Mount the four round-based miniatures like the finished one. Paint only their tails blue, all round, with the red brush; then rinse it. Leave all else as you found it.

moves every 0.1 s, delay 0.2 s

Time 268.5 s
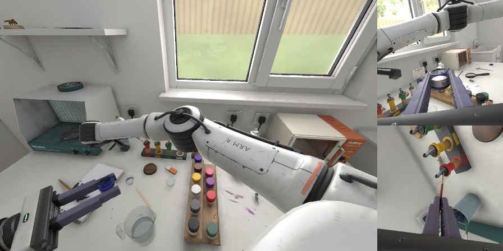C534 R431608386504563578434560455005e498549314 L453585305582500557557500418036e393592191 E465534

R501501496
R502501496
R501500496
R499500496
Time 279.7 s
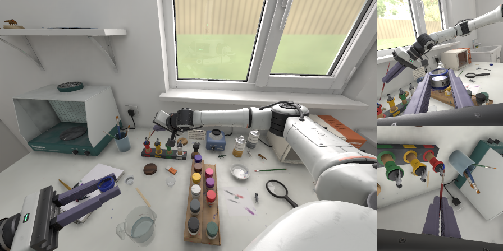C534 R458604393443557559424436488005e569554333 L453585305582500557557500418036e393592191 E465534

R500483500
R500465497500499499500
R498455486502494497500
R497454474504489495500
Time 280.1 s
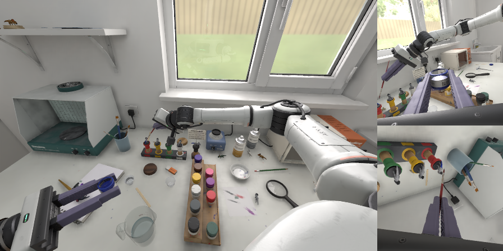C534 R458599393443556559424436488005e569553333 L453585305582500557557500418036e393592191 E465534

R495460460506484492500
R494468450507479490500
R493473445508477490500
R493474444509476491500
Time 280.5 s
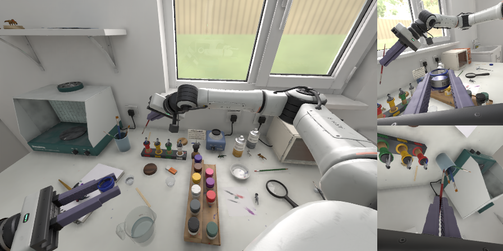C534 R457580379437558552423445469005e573544333 L453585305582500557557500418036e393592191 E465534

R493474444510476493500
R493474444510476494500
R493473444511476494500e501484498
R493473444511476495500e498482498
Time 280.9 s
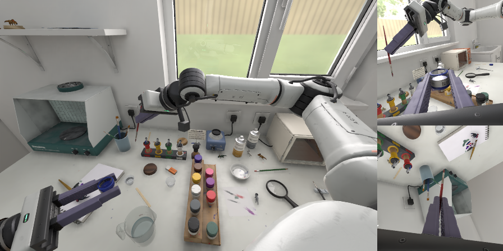C534 R454568355429560537434461436005e576538332 L453585305582500557557500418036e393592191 E465534

R493473444511476496500
R493473444511476497500
R493473444512476498500
R494475445512476499500
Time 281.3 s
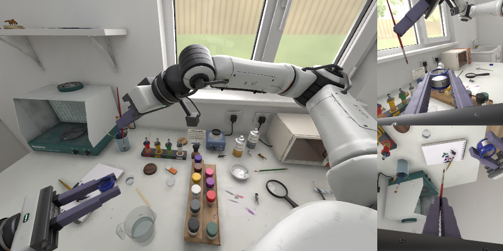C534 R451556330423560520460479411005e576531331 L453585305582500557557500418036e393592191 E465534

R495488448511478500500
R496505456510481501500e493498501
R497523473506489502500e498507502
R499535490502496501500e500515503
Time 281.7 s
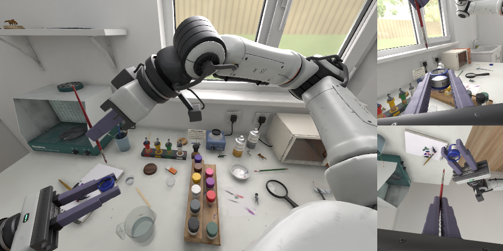C534 R449549306419559504493497400005e571526331 L453585305582500557557500418036e393592191 E465534

R500536498e501516503
R500529500
R500516500
hold
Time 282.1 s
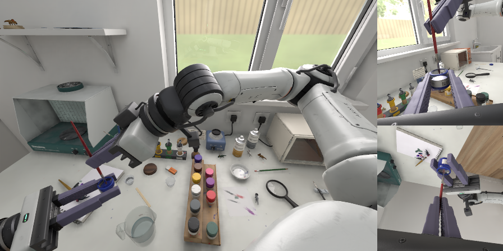C534 R448562301419558500500500400005e571530332 L453585305582500557557500418036e393592191 E465534

hold
hold
hold
hold
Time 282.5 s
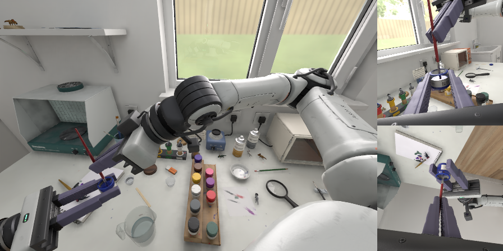C534 R448565301419558501500500400005e571532333 L453585305582500557557500418036e393592191 E465534

R500483500
R500465503
R499458512499504496500
R498462525498509492500
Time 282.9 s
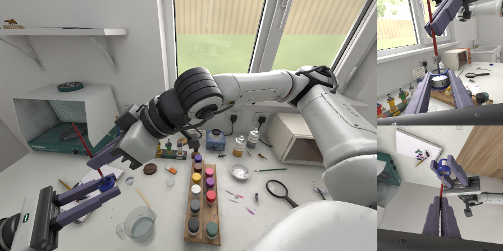C534 R448560302419558501500500400005e571531332 L453585305582500557557500418036e393592191 E465534

R496487540498515488500e481477498
R496516553498520485500e477483499
R496529559499523485500
R497531560501524486500
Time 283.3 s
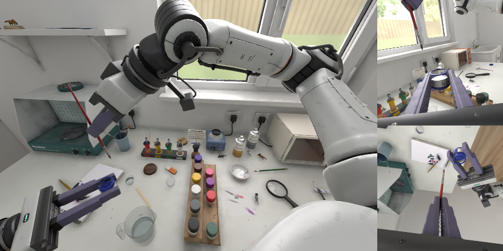C534 R447550315429570511483499402005e565521331 L453585305582500557557500418036e393592191 E465534

R498531559502525486500
R498531559502526486500
R498530559503526487500
R498530558505525488500
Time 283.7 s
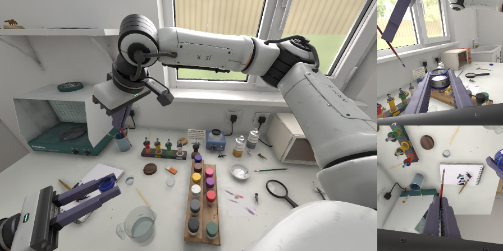C534 R446563341454583533449506414005e552518331 L453585305582500558558500418036e393592191 E465534

R498529558507525489500
R498528557508524490500
R498525551508521492500
R498522544508519493500
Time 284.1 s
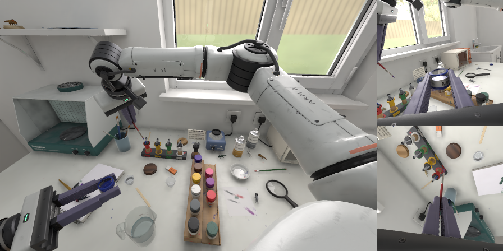C534 R445576367487586550423523440005e532519329 L453585305582500558558500418036e393592191 E465534

R499521538508516494500
R499523529506512495500
R499526523505509497500
R499528519505507497500
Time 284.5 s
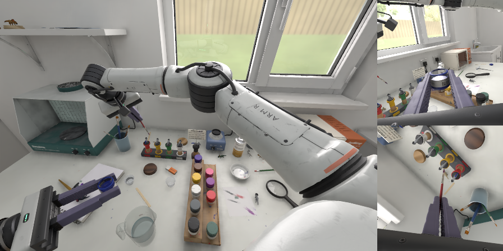C534 R445586385511581558413536465005e511527322 L453585305582500558558500418036e393592191 E465534

R499530512504504498500
R499530506502502499500
R499519503
R499507500
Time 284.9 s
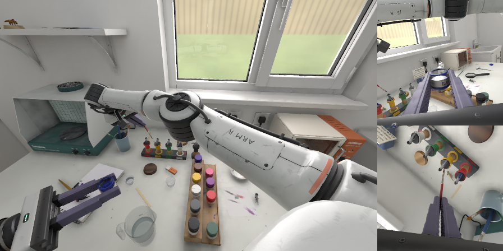C534 R445598391519577561412541476005e497540313 L453585305582500557557500418036e393592191 E465534

hold
hold
R501505504
R503509507
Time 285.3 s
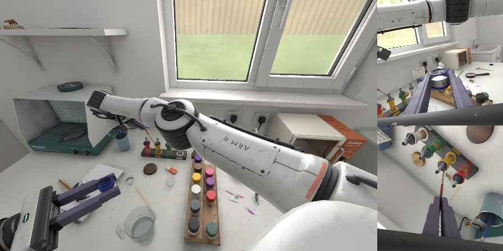C534 R444601391519577561412541476005e495543311 L453585305582500557557500418036e393592191 E465534

R504511505
R506510503501499500500
R506506501
R506502500
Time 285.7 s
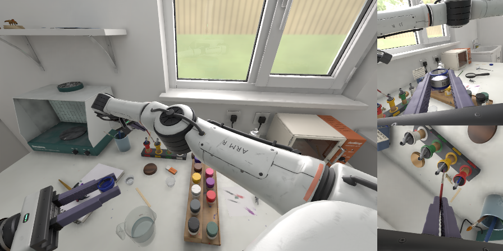C534 R446605393519577561412541476005e494546310 L453585305582500557557500418036e393592191 E465534

hold
hold
R500500498
R500500496
